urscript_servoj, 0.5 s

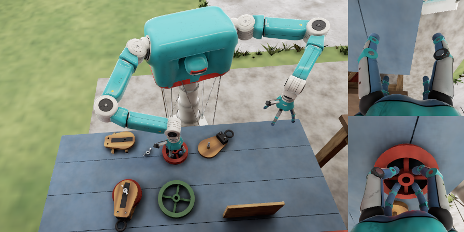R joints 68 53 -81 108 77 -75 -69, 415 -207 846, -1 1 -100, -75 66 1, 42, tips 0 -28 123, 27 0 123, 0 27 123, -27 0 123. L joints 76 77 -85 113 -88 72 -92, 416 340 928, -1 -1 -100, -79 -61 1, 126, tips 0 72 123, 72 0 123, 0 -72 123, -72 0 123. Torso joints 464. Base. Camera 975 -325 1944, -57 13 -81, 28 96 -4
servoj([1.1833, 0.9191, -1.4118, 1.8780, 1.3426, -1.3022, -1.2008]) # right
rq_move(171) # right
set_thumb([0.000, -0.028, 0.123]) # right
set_index([0.027, 0.000, 0.123]) # right
set_middle([0.000, 0.027, 0.123]) # right
set_ring([-0.027, 0.000, 0.123]) # right
servoj([1.3320, 1.3486, -1.4839, 1.9635, -1.5422, 1.2577, -1.6033]) # left
rq_move(0) # left
set_thumb([0.000, 0.072, 0.123]) # left
set_index([0.072, 0.000, 0.123]) # left
set_middle([0.000, -0.072, 0.123]) # left
set_ring([-0.072, 0.000, 0.123]) # left
set_torso([0.464])
set_base([0.000, 0.000, 0.0000])

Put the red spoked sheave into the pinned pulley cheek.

servoj([1.1776, 0.9149, -1.4148, 1.8740, 1.3341, -1.2973, -1.1994]) # right
rq_move(190) # right
set_thumb([0.000, -0.023, 0.123]) # right
set_index([0.023, 0.000, 0.123]) # right
set_middle([0.000, 0.022, 0.123]) # right
set_ring([-0.023, 0.000, 0.123]) # right
